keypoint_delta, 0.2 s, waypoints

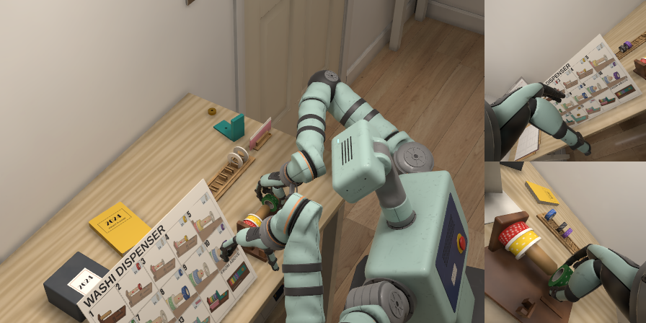R 51 1461 1344, 0 100 -1, -83 0 55, 26, tips 13 13 104, 13 66 105, 5 37 53. L 1 1216 961, 0 100 0, 95 0 -32, 81, tips 13 10 103, 18 -89 104, 3 -90 105. Base. Camera 1533, -1 70 71, 100 1 0

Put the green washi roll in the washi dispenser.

R493502491488499507513499491t501512498i501488498m500500500 L500500500 B500500500
